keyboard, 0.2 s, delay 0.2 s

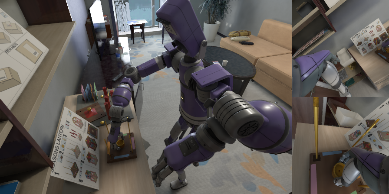R -194 841 572, 21 97 12, -50 21 -84, 42, tips 14 17 124, 24 75 125, 7 75 125, -10 40 61. L 67 431 210, 0 100 0, 97 0 23, 96, tips 15 12 123, 21 -106 124, 4 -106 125, -13 -107 122. Base. Camera 893, -3 63 77, 100 4 0

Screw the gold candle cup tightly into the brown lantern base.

R> e22 x15 ring 0 1 -2
